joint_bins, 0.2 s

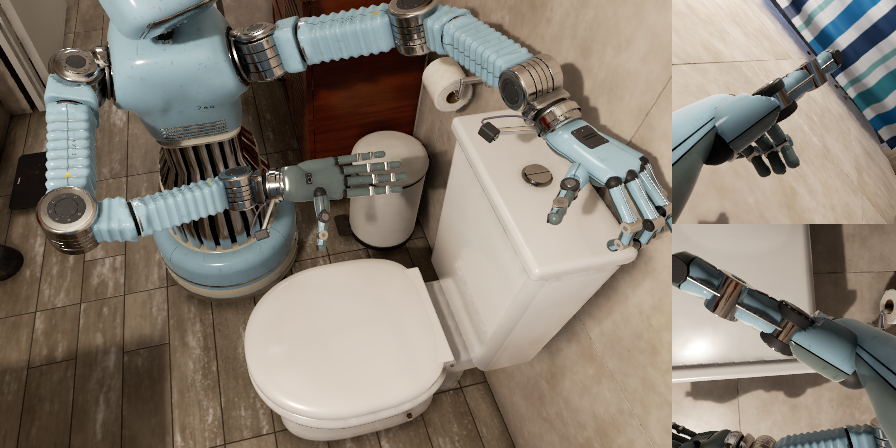R joints 103 29 -83 111 -39 -31 -22, 516 313 399, 61 49 63, -27 87 -41, 108, tips 123 35 39, 29 204 87, 4 218 92, -20 206 87, -43 176 76. L joints 131 99 -100 63 96 -25 8, 782 577 525, 43 11 -89, -87 -20 -45, 0, tips 112 -93 55, 25 -106 128, 6 -111 127, -12 -116 123, -30 -152 106. Torso joints 87. Camera 1095 115 1083, -59 14 -80, 23 97 1

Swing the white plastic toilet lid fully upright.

123 150 120 138 118 131 123 255 128 128 128 128 128 128 128 128 128 128 128 128 128 128 128 141 131 129 144 97 117 158 0 128 128 128 128 128 128 128 128 128 128 128 128 128 128 128 128
